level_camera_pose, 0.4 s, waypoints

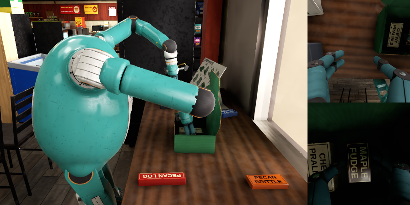R 172 504 980, 30 95 -4, -10 -1 -100, 61, tips 0 -39 145, 12 38 147, -12 40 146. L 112 354 1236, 15 99 -1, -7 0 -100, 67, tips 0 43 146, 12 -41 147, -12 -41 147. Base. Camera 527, 0 32 95, 100 1 0
R543626495530595496490499400061t500500500i500500500m500500500 L528589559515599499493500400067t500500500i500500500m500500500 B500500500

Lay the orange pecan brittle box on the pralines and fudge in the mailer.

R543619495529596497492500400078t500490500i500510500m500508500 L528589559515599499493501400067i500499500m500499500
